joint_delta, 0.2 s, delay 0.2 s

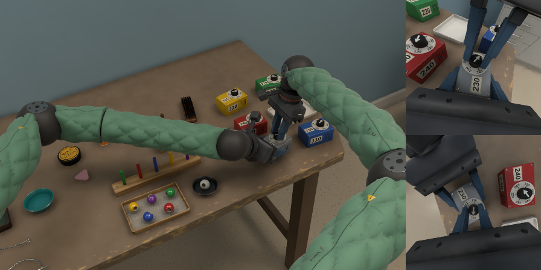R joints 102 27 -112 68 -60 81 76, 946 -152 68, -18 17 -97, 65 76 1, 22. L joints 87 20 -99 93 -146 51 -108, 926 -145 29, 73 -35 -59, -44 -90 0, 60. Torso joints 554. Camera 32 -367 927, 66 33 -68, 39 -92 -7

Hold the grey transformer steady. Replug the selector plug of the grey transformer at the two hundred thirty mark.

R501499499499500504501520 L498499499498498499501524
